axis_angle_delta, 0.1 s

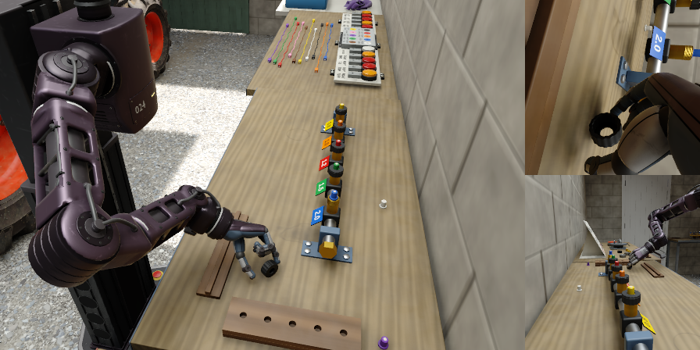R 427 -191 864, 53 -47 -71, 66 75 0, 33, tips 13 8 104, 12 71 106, 6 37 62, -8 34 55, -18 32 50. Base. Camera 532 -716 1495, -16 78 -60, 98 21 0

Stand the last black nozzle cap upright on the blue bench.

position: 0.1 -0.2 0.2; rotation: 0.63 0.78 0.00 10.4; gripper: 3.3; thumb: 0.0 -0.1 0.0; index: 0.0 0.1 0.0; middle: 0.0 0.0 0.0; ring: 0.0 0.0 0.0; little: 0.0 0.0 0.0
base: 0.0 0.0 0.0
